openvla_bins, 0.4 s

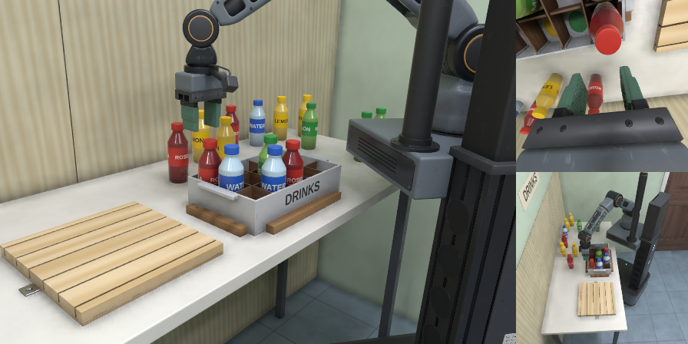R -118 -104 922, -4 94 33, -65 23 -73, 48. Base. Camera 388, 4 -94 -33

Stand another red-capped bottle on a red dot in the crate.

89 107 191 128 128 128 130 128 128 128
